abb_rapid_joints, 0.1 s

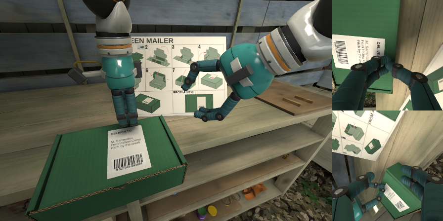R joints 50 82 -60 138 30 -47 -118, 436 -190 927, 65 36 -67, -58 -32 -74, 50, tips 0 -34 145, 12 33 146, -12 33 147. L joints 118 18 -121 77 -56 51 64, 475 -37 878, 3 0 -100, 100 -2 3, 0, tips 0 4 144, 12 -2 146, -12 -4 145. Torso joints 480. Base. Head -20 30. Camera 193 -31 1059, 81 -30 -50, -34 -94 0
T_ROB_R: MoveAbsJ [50.2,81.5,-60.2,138.1,29.9,-46.5,-118.2], vmax, fine, tool0;
T_ROB_R: g_MoveTo 50.1;
T_ROB_R: Set_thumb [0.0,-34.3,145.0];
T_ROB_R: Set_index [11.5,32.8,146.5];
T_ROB_R: Set_middle [-11.5,33.0,146.6];
T_ROB_L: MoveAbsJ [118.5,17.9,-120.7,77.3,-55.7,50.6,64.0], vmax, fine, tool0;
T_ROB_L: g_MoveTo 0.0;
T_ROB_L: Set_thumb [0.0,4.2,143.7];
T_ROB_L: Set_index [11.5,-2.4,145.8];
T_ROB_L: Set_middle [-11.5,-4.0,145.3];
Set_torso [480.2];
Set_base [0.0,0.0,0.0];
Set_head [-20.0,30.1];

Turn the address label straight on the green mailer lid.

T_ROB_R: MoveAbsJ [50.2,81.5,-60.3,138.0,29.9,-46.5,-118.2], vmax, fine, tool0;
T_ROB_R: Set_thumb [0.0,-34.4,145.0];
T_ROB_R: Set_index [11.5,33.3,146.4];
T_ROB_R: Set_middle [-11.5,33.1,146.5];
T_ROB_L: MoveAbsJ [117.2,17.2,-120.5,74.9,-55.6,51.3,62.7], vmax, fine, tool0;
T_ROB_L: Set_thumb [0.0,-1.8,140.7];
T_ROB_L: Set_index [11.5,2.6,142.8];
T_ROB_L: Set_middle [-11.5,1.0,143.3];
